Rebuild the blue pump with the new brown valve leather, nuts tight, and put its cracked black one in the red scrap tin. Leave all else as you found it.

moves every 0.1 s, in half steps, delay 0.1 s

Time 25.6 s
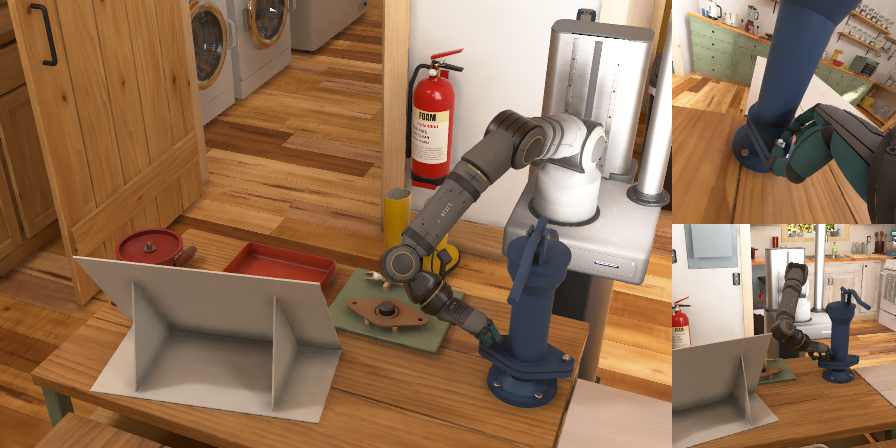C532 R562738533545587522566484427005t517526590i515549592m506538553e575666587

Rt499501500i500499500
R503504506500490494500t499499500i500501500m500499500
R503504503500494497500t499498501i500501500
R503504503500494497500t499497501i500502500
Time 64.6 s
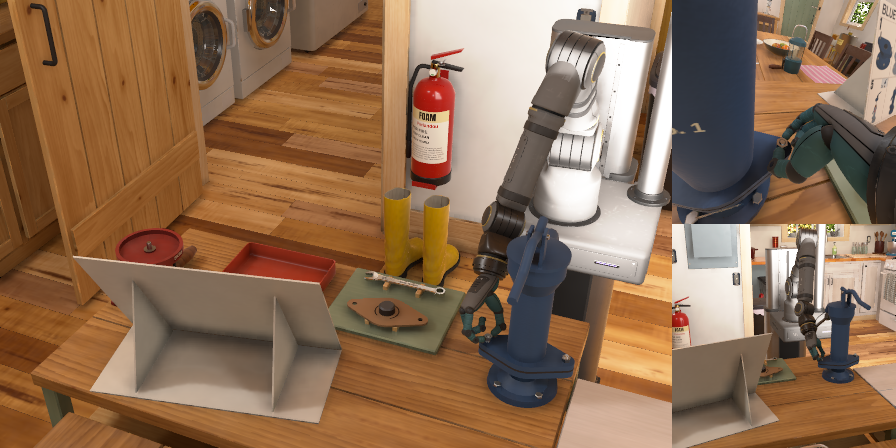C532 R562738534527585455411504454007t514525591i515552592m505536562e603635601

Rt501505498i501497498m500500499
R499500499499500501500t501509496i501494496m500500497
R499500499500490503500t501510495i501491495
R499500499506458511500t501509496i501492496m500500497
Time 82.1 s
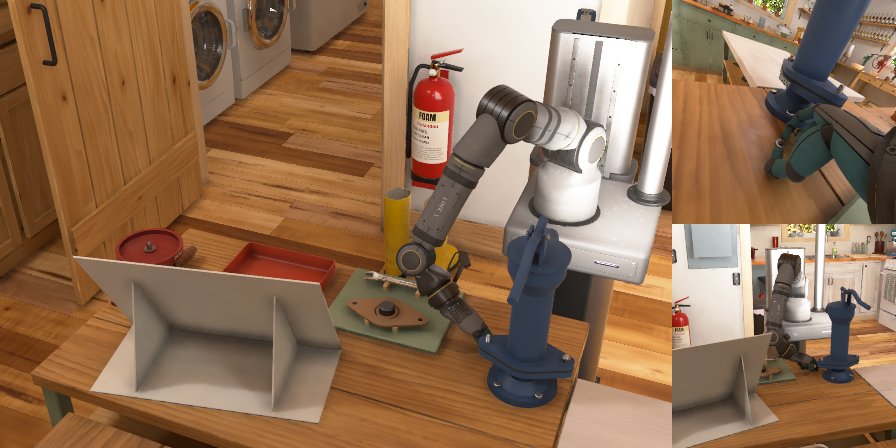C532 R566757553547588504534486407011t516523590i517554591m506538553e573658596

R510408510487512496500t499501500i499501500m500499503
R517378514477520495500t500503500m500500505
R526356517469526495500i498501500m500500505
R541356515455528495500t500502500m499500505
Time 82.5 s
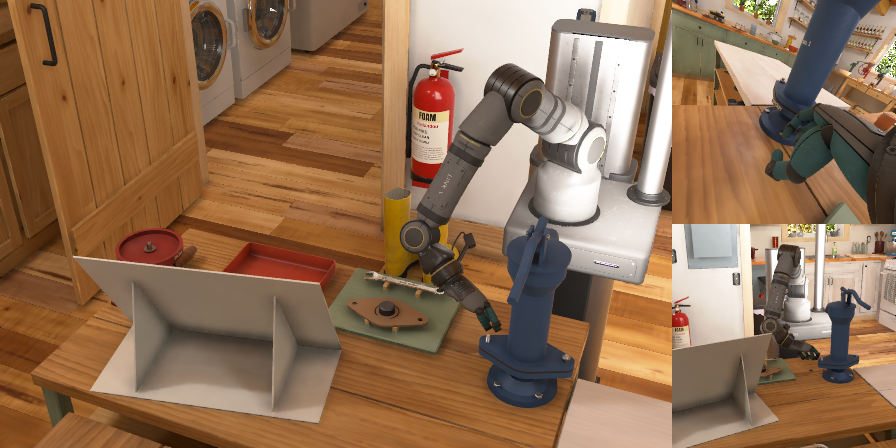C532 R568741554548587491525477406011t515523591i516555591m506537557e578645603

R555372509441530501500m499500504
R578416489428528508500m500499504
R593462468420530517500
R604510439422532522500
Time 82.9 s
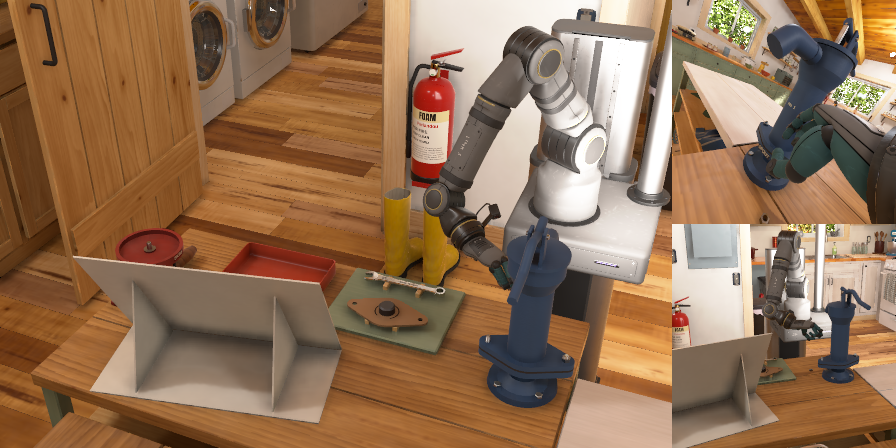C532 R576725553545581461513451414009t515524591i515555592m505537561e585636612

R605538415432534523500
R601544394452542520500
R596536379473550516500
R586518372500564508500
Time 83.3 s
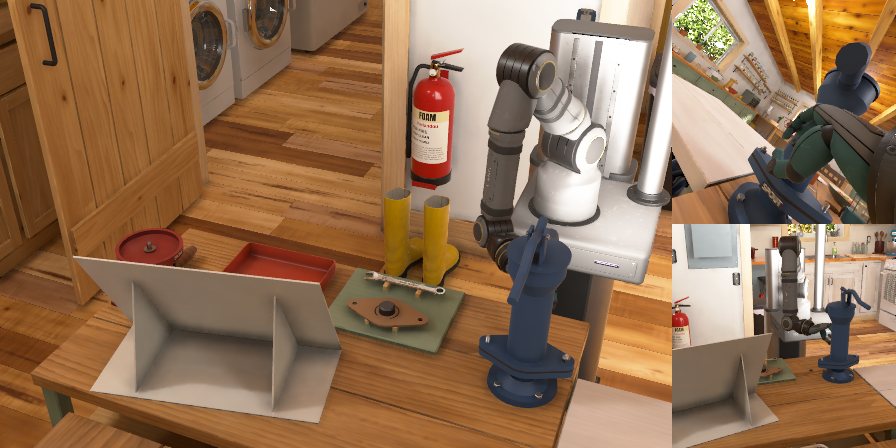C532 R593729537524564427504424435009t515524591i515555592m506536562e581643603

R575502375523574503500
R554492393545582497500
R534486416559584494500
R513488446569584492500e596450519
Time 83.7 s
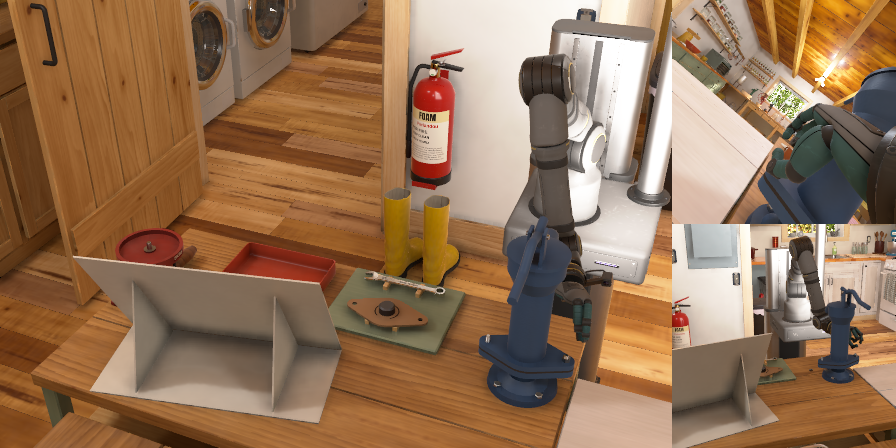C532 R601730521497572431483432429009t515524591i515555592m506536562e589642597

R501494467575580492500e578464515
R491502486582578493500e554486497
R480514497588576496500
R475522506588570496500
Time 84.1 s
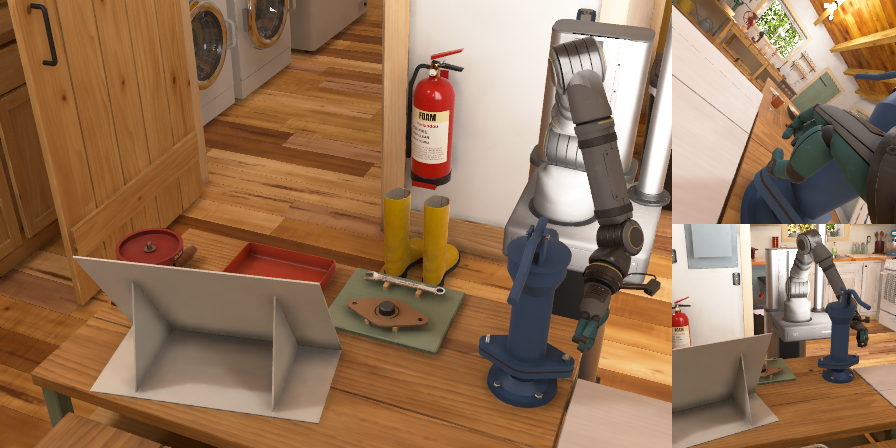C532 R598730517473593476445465424009t515524591i515555592m506536562e603636598

R473530513583560498500
R476526516566544498500
R485518513545528499500
hold
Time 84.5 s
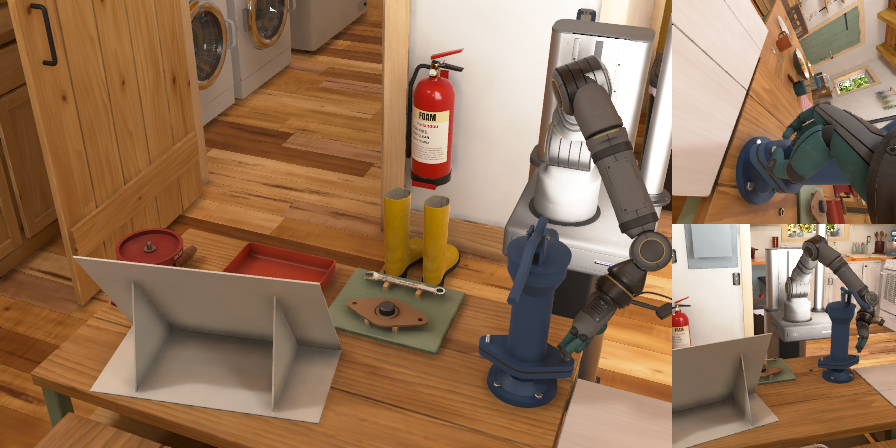C532 R594734520472594519425492434009t515524591i515555592m506536562e603643589

hold
hold
hold
hold
hold
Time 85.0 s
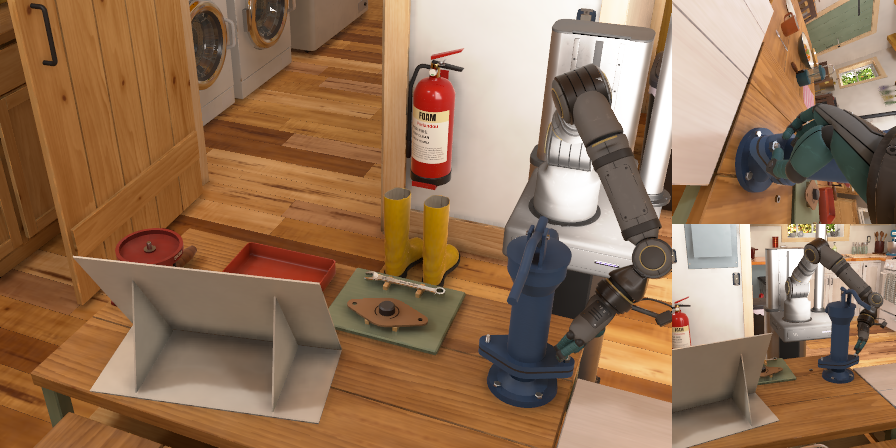C532 R594735521473593524424494435009t515524591i515555592m506536562e603645588

R493506504
R490512507
R489516509
R493516507t500502500i500497500
R496512501t500504500i501495500
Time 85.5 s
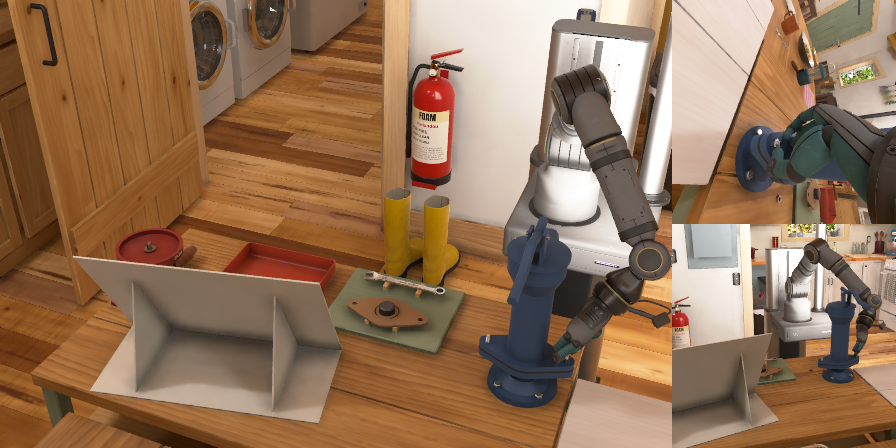C532 R592737522473593524424494435009t515524591i515555592m506536562e602645588

R497510500
Rt500503500i501495500
R497504500t499500500i500497500
Rt500500499i500498499
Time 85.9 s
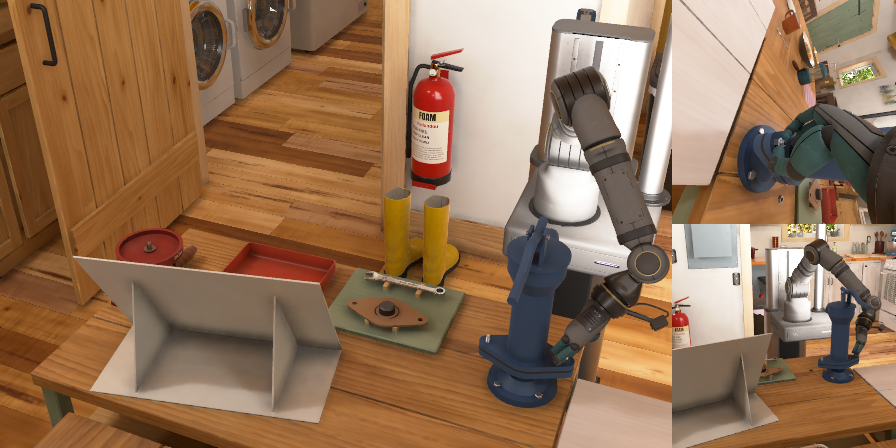C532 R592738522473593524424494435004t514527591i515549592m506536562e602646587

R497502500500498500500t500503497i500496497m500500498
R497502500500496500500t501506496i501494496m500500497
R500502500500488500500t501506497
R500500500503462500500t501507498i501493498m500500497
R500500500503432500500m500500497
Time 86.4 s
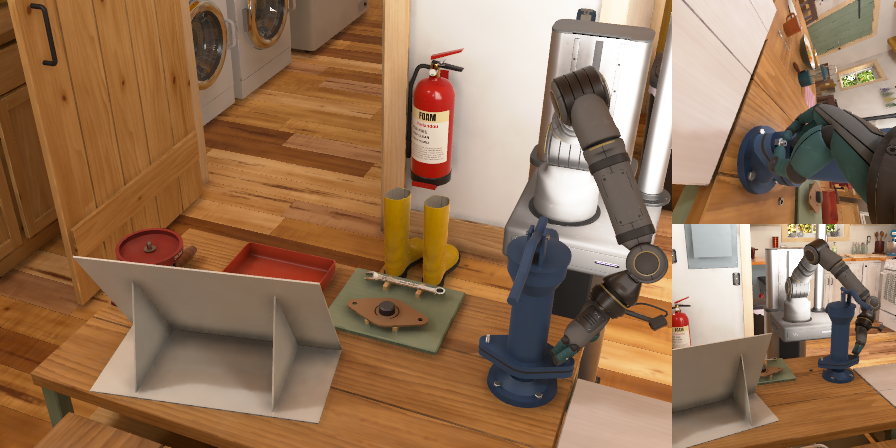C532 R592738522472593523426494433003t515527589i515549591m506536559e602645587

R501500501507406501500
R501502501509394506500i501494497m500500497
R501502501513390513500
R503502503517392522500
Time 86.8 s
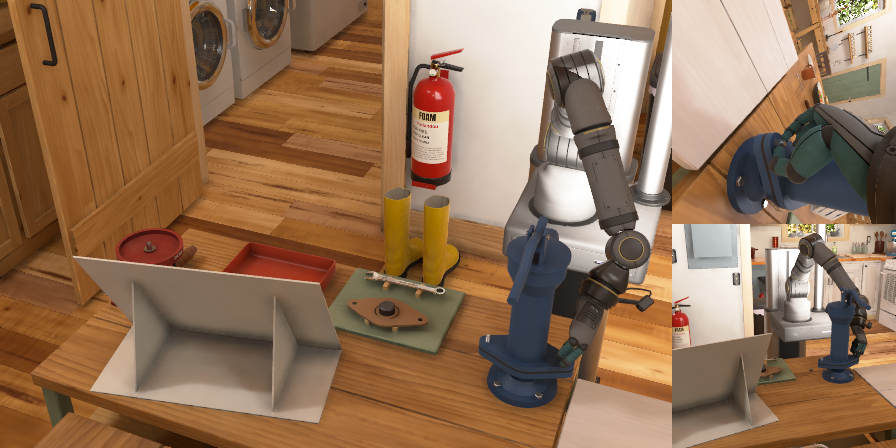C532 R592738521461592508470496405003t515527590i515548592m506536556e600639595

R503502503516392532500t501507497m500500498
R503502503513398535500e483490526
R503502503507424527500
R501502501504454516500m500501499
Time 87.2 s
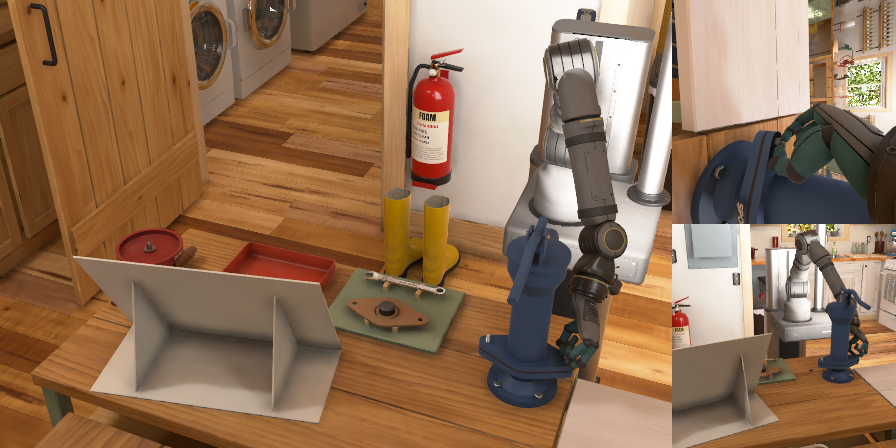C532 R592738520446584489523502403002t515528590i515549592m506536554e599636600

R501502501502480507500
R500502500500492503500t500505498i501494497
Rt500502499i500498499
R499502501500498500500t500499500i500501500m500499501
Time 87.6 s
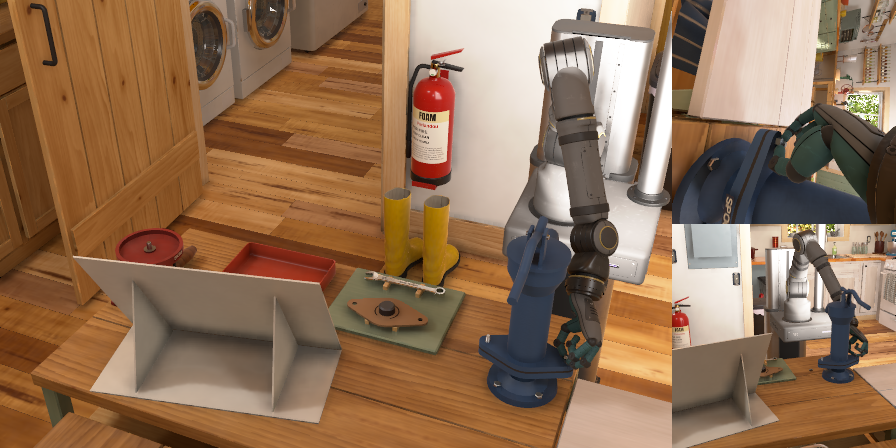C532 R592738520445582484532504406003t515528590i515549592m506537553e598636601

R499500501500498500500t500498500
R500500503499504499500i500502500
R499500501497540486500t500497500i500502500
R497500503493584470500t500495500i499506500m500500501
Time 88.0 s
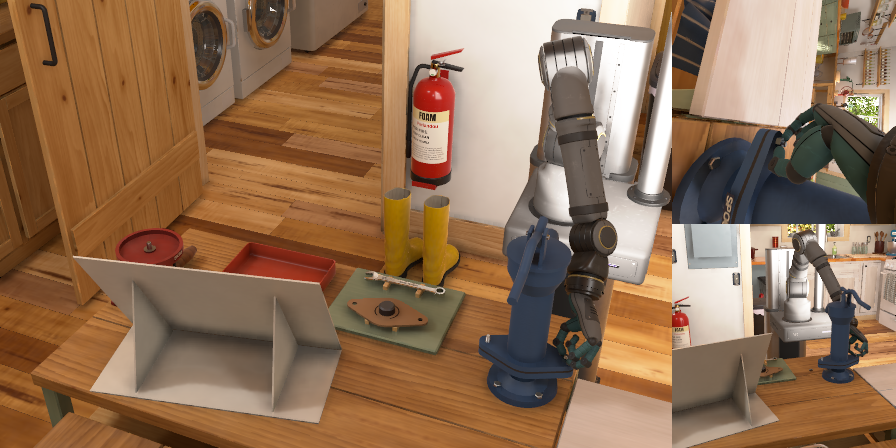C532 R592738520445582486530503405006t514526590i515552592m506536554e598636601

R497500503487620462500t500497500i499506500m500500504e518516467
R497500503481638462500i499506500m500500505
R500500503481648473500i500501500m500500505
R500500503486652486500m500500505
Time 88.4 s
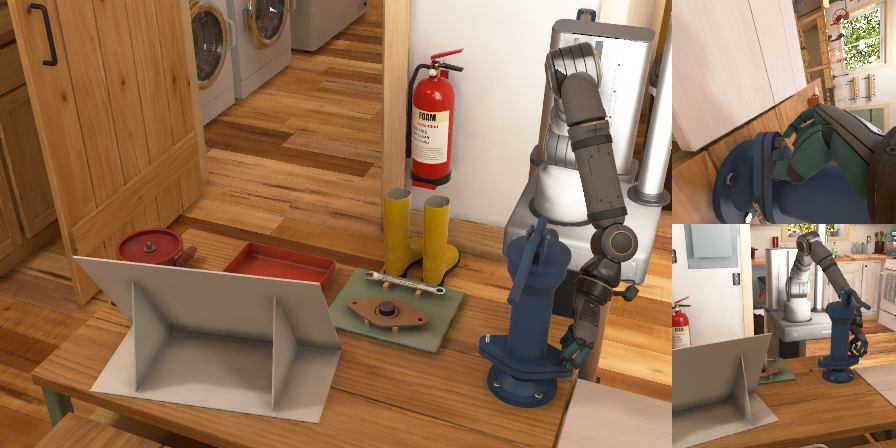C532 R592738521461592510466495406012t514523590i514558592m506536559e601639595

R503500503493654502500
R504500504502654516500t500502500i500498500
R504502504510646524500t500504500i500495500
R503502503519636529500
